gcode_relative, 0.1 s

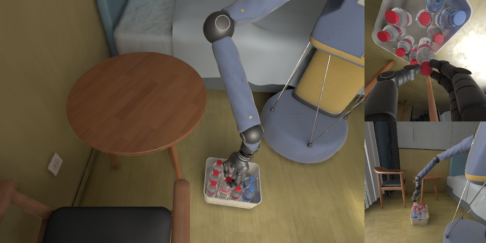R 768 -129 278, 25 -5 -97, 35 94 4, 19, tips 0 -21 176, 15 18 178, -15 22 178. Camera 1286 -2 1363, -46 -40 -79, -66 75 1

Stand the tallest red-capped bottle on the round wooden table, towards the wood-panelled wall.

G91 G1 X0.1 Y0.1 Z9.0 A0.0 B0.0 C0.0 S4.2
